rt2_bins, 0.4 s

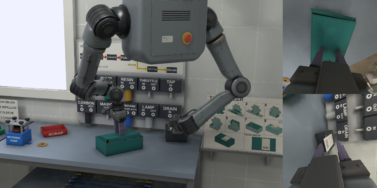R 257 -264 133, 86 -38 -35, 30 -20 93, 46. L 392 -14 100, -1 -7 -100, -100 2 1, 42. Base. Camera -1215 853 731, 83 -51 -23, -53 -85 1

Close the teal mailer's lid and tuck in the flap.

0 116 114 127 113 117 107 131 130 134 134 129 127 127 146 128 128 128
